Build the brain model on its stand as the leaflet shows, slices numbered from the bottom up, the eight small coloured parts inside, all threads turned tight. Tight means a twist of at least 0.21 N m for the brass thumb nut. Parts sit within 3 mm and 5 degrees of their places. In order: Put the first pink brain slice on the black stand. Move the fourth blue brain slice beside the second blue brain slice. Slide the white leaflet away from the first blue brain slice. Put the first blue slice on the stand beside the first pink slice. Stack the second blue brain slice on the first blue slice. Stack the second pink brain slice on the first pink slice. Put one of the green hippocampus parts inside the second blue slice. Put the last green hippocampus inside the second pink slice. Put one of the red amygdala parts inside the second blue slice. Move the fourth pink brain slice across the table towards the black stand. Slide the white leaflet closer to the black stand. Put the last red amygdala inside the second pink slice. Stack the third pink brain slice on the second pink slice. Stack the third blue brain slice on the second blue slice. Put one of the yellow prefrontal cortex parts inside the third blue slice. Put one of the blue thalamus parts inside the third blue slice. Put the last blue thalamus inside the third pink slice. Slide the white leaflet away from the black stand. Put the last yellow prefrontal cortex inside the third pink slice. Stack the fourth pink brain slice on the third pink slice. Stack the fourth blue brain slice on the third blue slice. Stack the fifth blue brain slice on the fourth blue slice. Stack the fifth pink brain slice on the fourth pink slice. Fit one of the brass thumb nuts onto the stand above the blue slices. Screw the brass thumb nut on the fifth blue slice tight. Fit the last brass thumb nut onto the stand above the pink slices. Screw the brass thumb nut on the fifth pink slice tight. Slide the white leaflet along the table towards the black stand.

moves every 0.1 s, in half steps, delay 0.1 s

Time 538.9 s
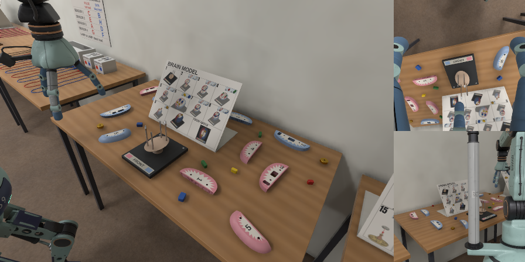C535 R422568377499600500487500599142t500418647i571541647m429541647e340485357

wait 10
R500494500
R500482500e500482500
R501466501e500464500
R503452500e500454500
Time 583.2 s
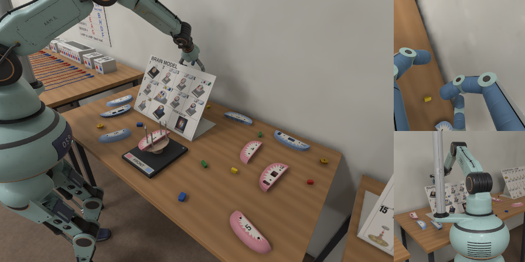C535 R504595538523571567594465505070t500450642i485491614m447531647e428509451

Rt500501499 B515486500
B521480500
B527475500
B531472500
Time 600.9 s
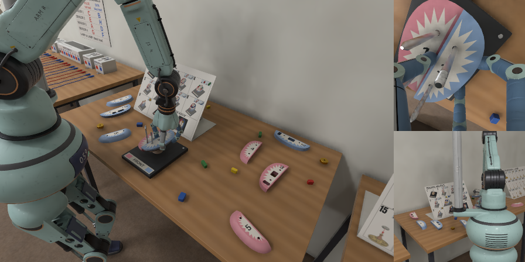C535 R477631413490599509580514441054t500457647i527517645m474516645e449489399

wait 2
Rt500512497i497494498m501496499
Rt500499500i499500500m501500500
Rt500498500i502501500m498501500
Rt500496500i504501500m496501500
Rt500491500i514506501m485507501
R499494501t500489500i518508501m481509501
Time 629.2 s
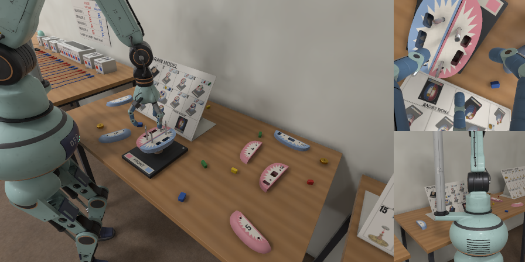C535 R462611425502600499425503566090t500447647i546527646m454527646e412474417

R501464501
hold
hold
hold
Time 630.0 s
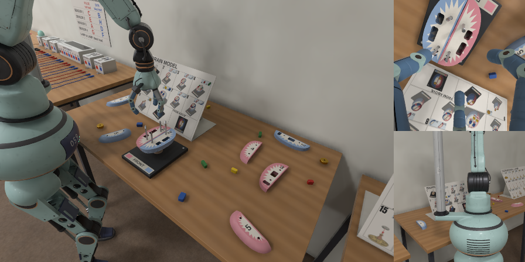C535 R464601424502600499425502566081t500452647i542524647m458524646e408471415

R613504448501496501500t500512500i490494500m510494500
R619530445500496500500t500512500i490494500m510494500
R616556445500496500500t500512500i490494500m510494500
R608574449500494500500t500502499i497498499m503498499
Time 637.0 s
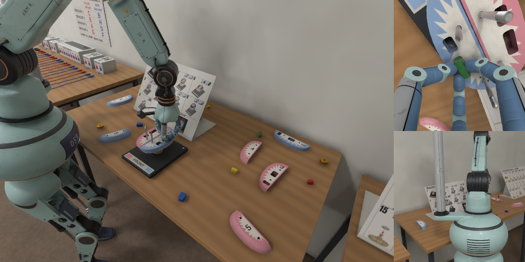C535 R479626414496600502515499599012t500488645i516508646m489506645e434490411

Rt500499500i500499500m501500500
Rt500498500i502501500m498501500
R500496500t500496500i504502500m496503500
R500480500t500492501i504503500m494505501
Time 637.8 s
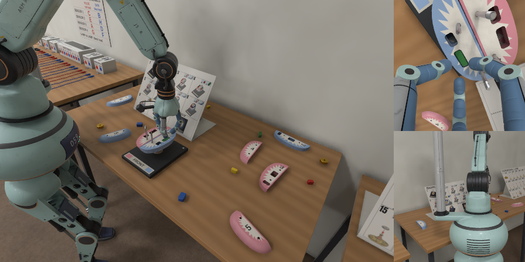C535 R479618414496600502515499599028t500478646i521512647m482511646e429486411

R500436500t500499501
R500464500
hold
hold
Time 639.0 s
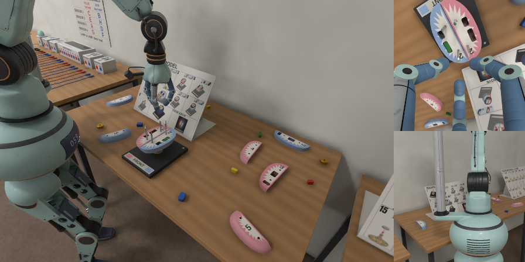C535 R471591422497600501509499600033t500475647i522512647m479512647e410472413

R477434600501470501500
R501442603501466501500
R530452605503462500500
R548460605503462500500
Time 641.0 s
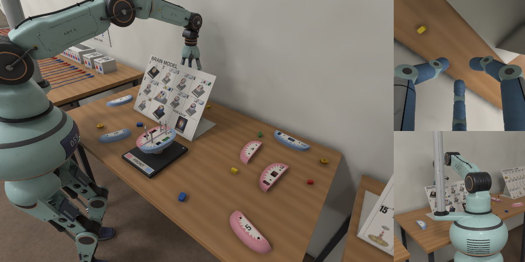C535 R496610523498600499410499544034t500475647i522512647m478513647e434528467

R473606521501498499500
R482590514
R489574506
R496554502
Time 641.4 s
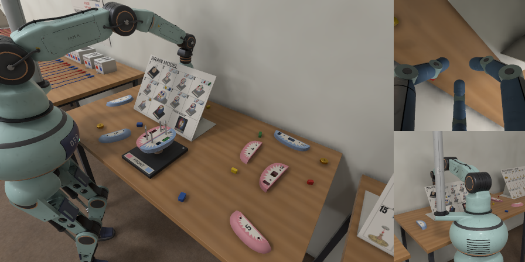C535 R492629526499600499410499543034t500475647i522512647m478513647e434534470

R497528500
R500510500
hold
hold
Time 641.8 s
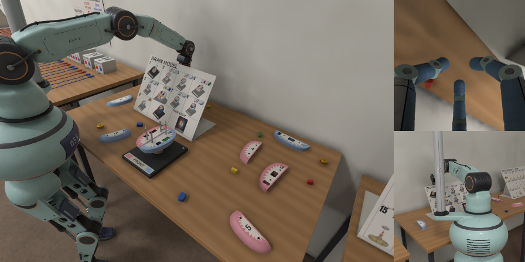C535 R491634526499600500410499543034t500475647i522512647m478513647e434538470

hold
B502498500
B505495500
B509491500
B512487500
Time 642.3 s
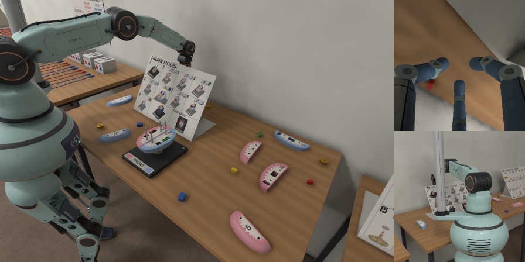C535 R493634525499600500410499543034t500475647i522512647m478513647e436538469

B515483500
B518480500
B522476500
B525474500
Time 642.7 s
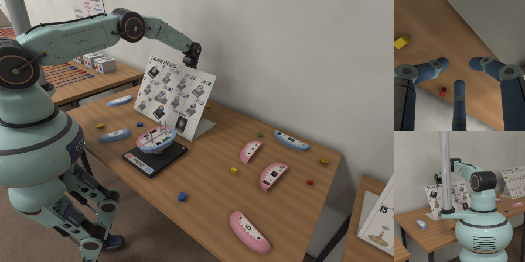C535 R500634518499600500410499543034t500475647i522512647m478513647e442538464

B527471500
B529469500
B531467500
B533465500
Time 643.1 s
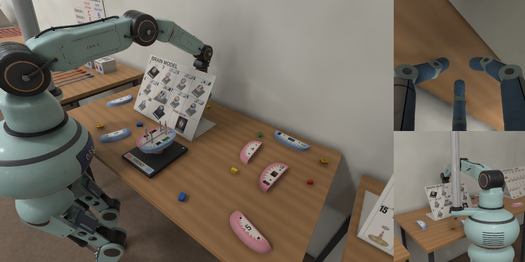C535 R516634506499600500410499543034t500475647i522512647m478513647e459538450

B534463500
B535462500
B536461500
B536461501
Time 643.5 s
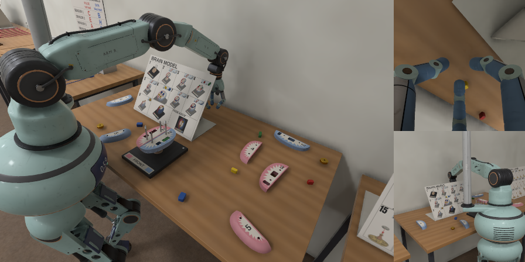C535 R534634491499600500410499543034t500475647i522512647m478513647e477538435

B535462501
B535462500
B535462500
B534464500
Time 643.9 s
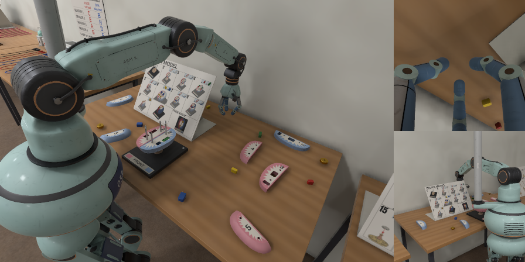C535 R549634479499600500410499543034t500475647i522512647m478513647e490538425

B533465500
B531467500
B529469500
B526472500
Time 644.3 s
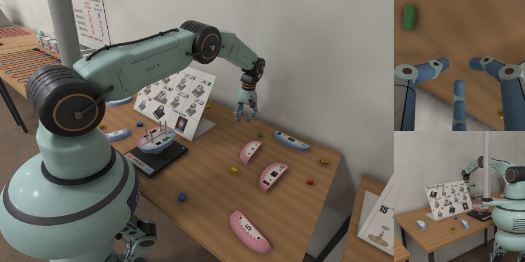C535 R565634466499600500410499543034t500475647i522512647m478513647e506538411

B524474500
B521477500
B518480500
B515484500
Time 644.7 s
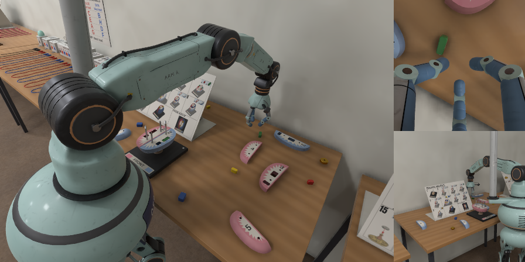C535 R576634456499600500410499543034t500475647i522512647m478513647e518538401

B512488500
B508492500
B505495500
hold
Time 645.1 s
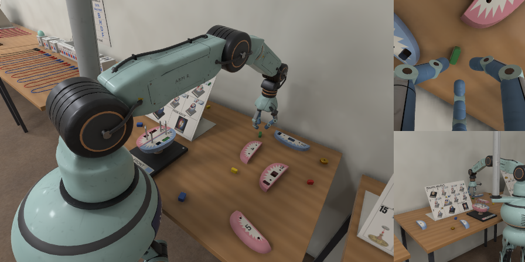C535 R581634452499600500410499543034t500475647i522512647m478513647e524538397

hold
hold
R501512501500492500500
R501526501500482500500
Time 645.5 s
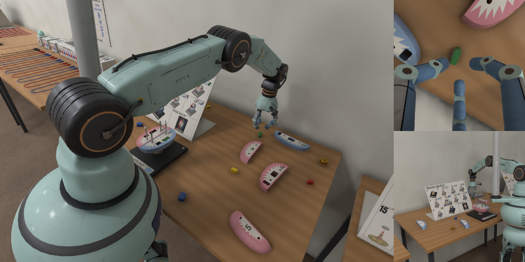C535 R581635452499600500410499543034t500475647i522512647m478513647e524538396

R503538503500480500500
R502542504500482500500
R501538501500490500500
R500530500
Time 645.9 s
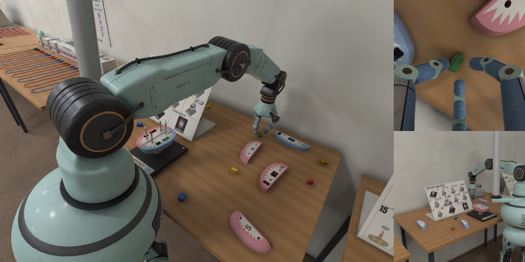C535 R582644453499600499405499530034t500475647i522512647m478513647e525547397

R500516500
R500506500
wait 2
Rt500506500i495498500m504497500
hold
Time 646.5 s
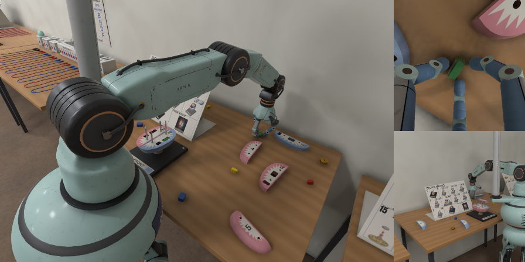C535 R582646453499600500405499530034t500475647i522512647m478513647e525548397

Rt500506500i495498500m504498500
Rt500506500i495497500m505498500
Rt500506500i496497500m504498500
Rt500506500i495497500m504497500
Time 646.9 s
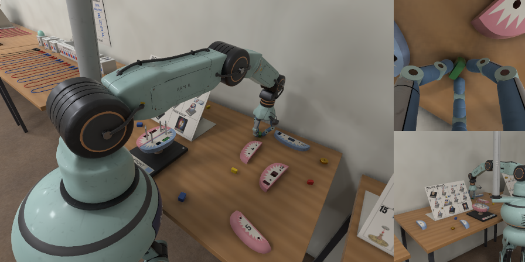C535 R582646453499600500405499530022t500482647i517510647m483510647e525548397

Rt500503499i498498499m502498499
Rt500505497i494496496m506496497
R500498500t500508496i491494495m509494495
R500478500t500508496
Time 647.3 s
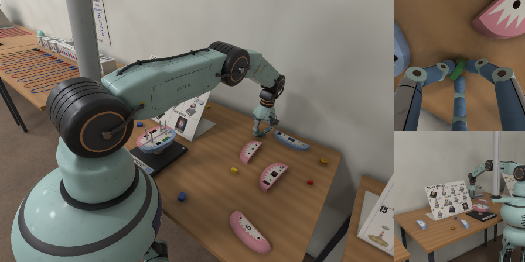C535 R582646453499600500405499530017t500484647i514509646m486509646e525548397

R496454499t500509496i495495498
R476436484i499494498m501495498
R451428467500504500500i497495497m503495498
R422430455500508500500
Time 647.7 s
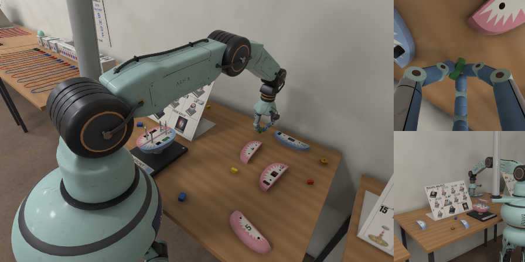C535 R580637451499600500405499530011t500484647i509508645m491508644e524537396

R398436449499512501500
R384442450499514501500
R380446454499514501500
R380450463499514501500
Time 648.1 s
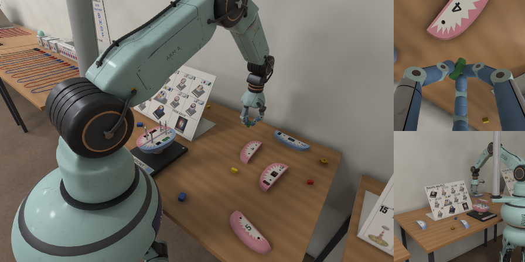C535 R560623441500600500407500537010t500484647i508508644m491508644e514507390

R379452470497516503500
R374454479497516503500
R372456487499516501500
R371456497499516501500
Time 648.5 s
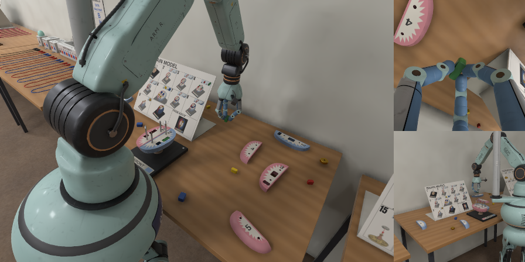C535 R534613434500600500412500548010t500484647i508508644m491508644e500488383

R373458504499516501500
R372464514500516503500
R377468521499514504500
R392476524499512504500
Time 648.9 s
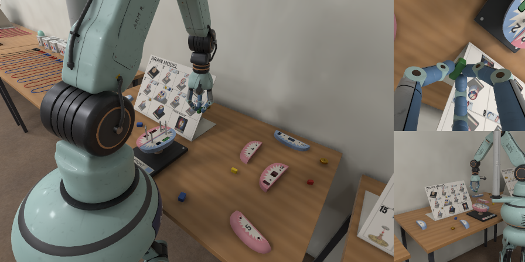C535 R506604434501600500419501558010t500484647i508508644m491508644e484477379

R409486526499508501500
R433502524499506501500
R457512518
R479510511
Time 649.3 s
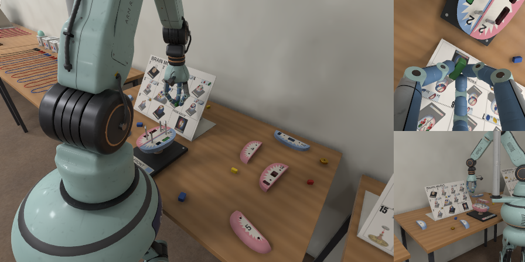C535 R486601438500600499423501563010t500484647i508508644m491508644e475475380

R495504503501500501500
hold
hold
B499499500
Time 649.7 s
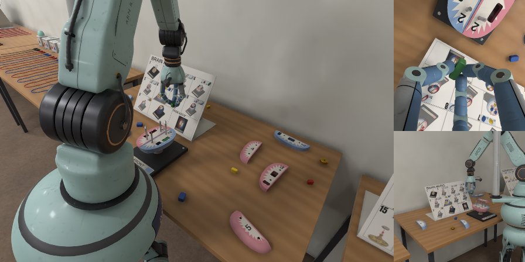C535 R484602440500600499423500564010t500484647i508508644m491508644e475476381

B491496500
B478490500
B464485500
B456481500
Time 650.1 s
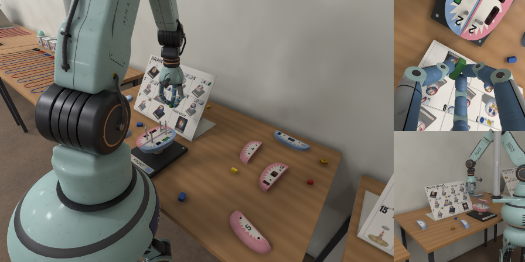C535 R481603438499600499423500564010t500484647i508508644m491508644e471476379

B456482500
B465486500
B480492500
hold
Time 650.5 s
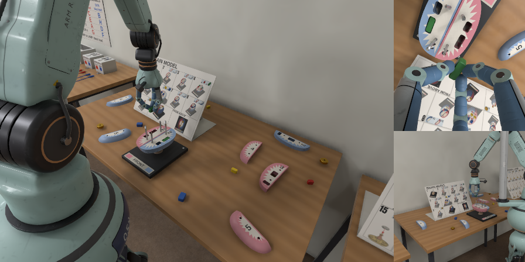C535 R463602427500600499423500564010t500484647i508508644m491508644e454476369

hold
hold
hold
hold
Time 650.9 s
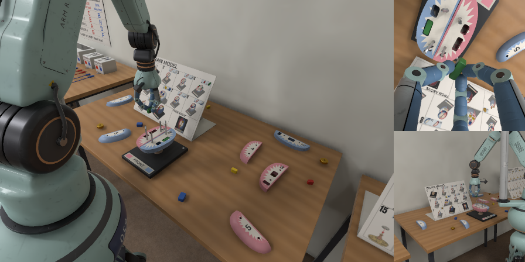C535 R463602427499600499423500564010t500484647i508508644m491508644e453476369

hold
hold
R503516497494498495500
R501532493490494491500
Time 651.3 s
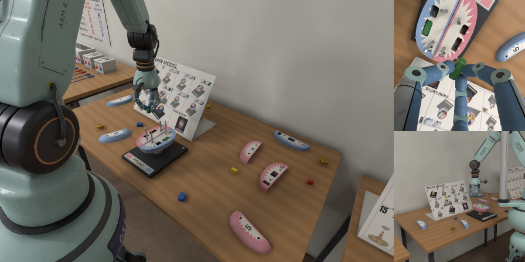C535 R462602427500600499423500564010t500484647i508508644m491508644e453476369

R500548497
R500558500
R501562499
R500560500500500497500
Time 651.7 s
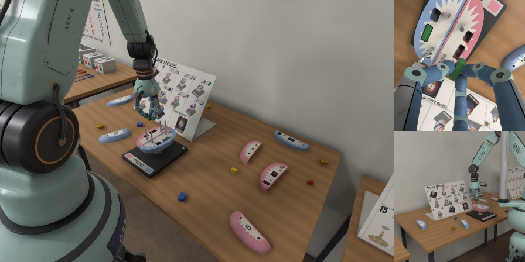C535 R463614426504600494421506561010t500484647i508508644m491508644e454483378

R500552500
R500542500
R500526500
R500514500501500501500
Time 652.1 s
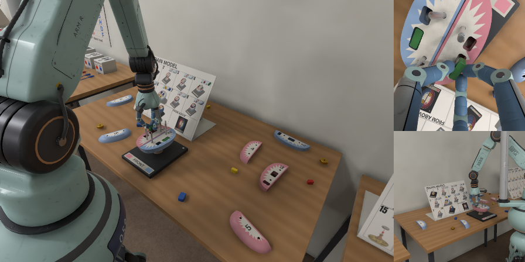C535 R463623426505600494421508561010t500484647i508508644m491508644e455487383

R499508499
R499506499
R500504500
hold
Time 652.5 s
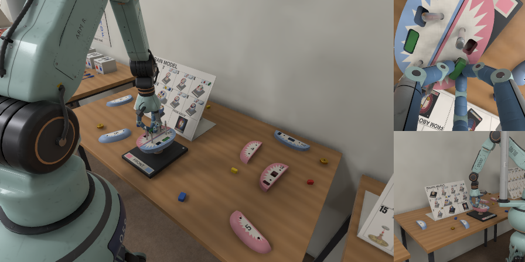C535 R463626426504600494421507561010t500484647i508508644m491508644e455488384

hold
Rt500504498i499497499m501498499
Rt500499500i499500500m500499500
Rt500498500i502501500m498501500
R500496500t500496500i504502500m496502500
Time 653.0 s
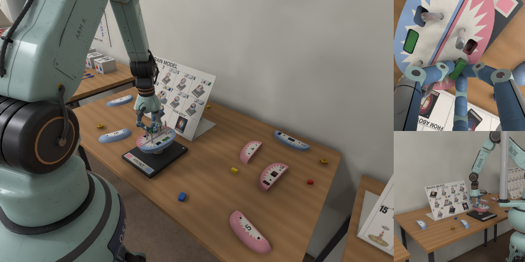C535 R463626426504600495421507561011t500483647i508509644m491509644e455489384

R500480500t500494500i507502501m493503501
R500460500t500495499i508502501m492502501
R500438500t500498500i506501502m495501502
R500424500t500500499i504500501m497500501
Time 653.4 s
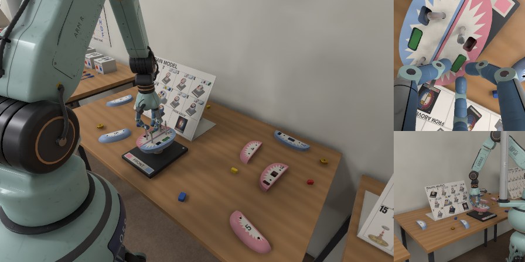C535 R463621426504600495421507561023t500478647i514511645m485511645e455486382

R500426500t500501500
R500438500i502500501
R500464500m499500500
hold
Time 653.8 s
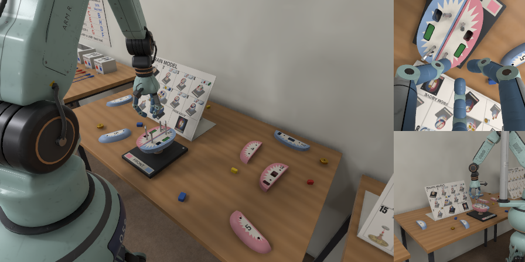C535 R462606426504600495421507561026t500478647i518511646m482511646e452478372

hold
hold
hold
hold
R517492493t500498500i502501500m498501500
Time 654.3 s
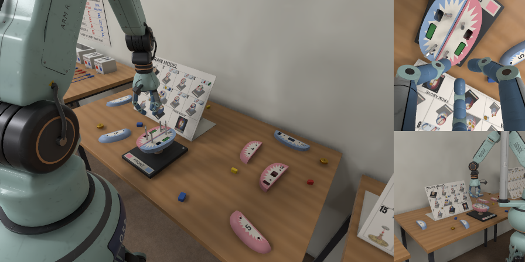C535 R462605426504600495421507561027t500478647i519511647m481511646e452477371

R539484487500502500500
R569490473500504500500
R594500464500506500500
R612510458501508501500
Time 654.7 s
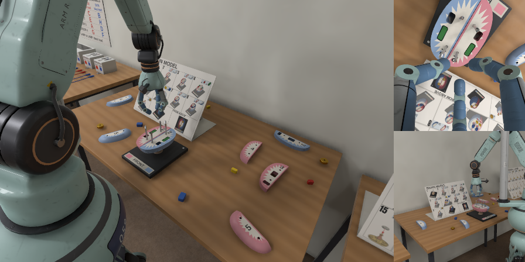C535 R473603422504600495423506563031t500476647i520512647m480512646e458476367

R624516455503510500500
R626520452501510499500
R625522451501510499500
R625524453501512499500
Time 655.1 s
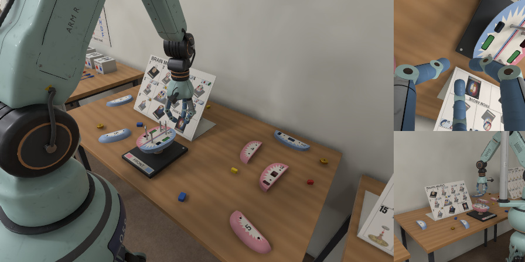C535 R499606412502600496427504568032t500476647i521512647m480512646e471480364

R625524453500512500500
R626526452500510500500
R626528452501510499500
R625528453501512499500
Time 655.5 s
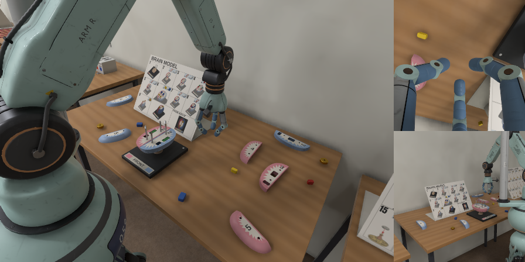C535 R523611403501600497432503574032t500476647i521512647m480512646e482485362

R625530453501512499500
R625530453501510499500
R625532453501510499500
R624532455501510499500
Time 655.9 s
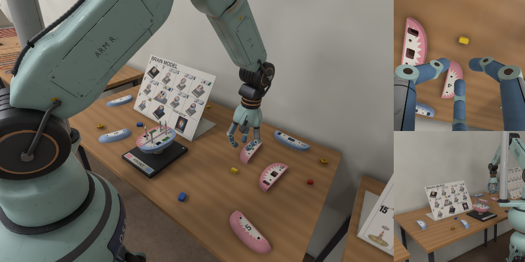C535 R554618392500600499440501580032t500476647i521512647m480512646e501499357

R624534455500510500500
R621536455500510500500
R617538457501510499500
R600538463501508499500
